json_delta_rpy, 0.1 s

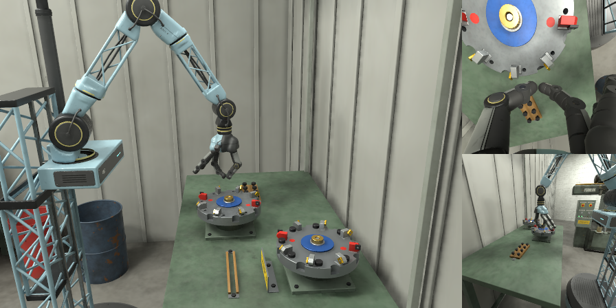R 613 130 1024, -1 -1 -100, -93 37 0, 1, tips 0 -15 174, 30 123 159, 0 9 175, -30 122 159. Base. Camera 631 -1371 1595, 0 95 -31, 100 -1 -3

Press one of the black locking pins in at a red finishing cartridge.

{"arm": {"position": {"x": 17.2, "y": 16.8, "z": -11.0}, "grip": 0.03, "thumb": {"thumb_x": 0.0, "thumb_y": -2.9, "thumb_z": 2.4}, "index": {"index_x": 0.0, "index_y": 1.6, "index_z": -0.8}, "middle": {"middle_x": 0.0, "middle_y": 6.8, "middle_z": 3.0}, "ring": {"ring_x": 0.0, "ring_y": 2.1, "ring_z": -2.6}}}
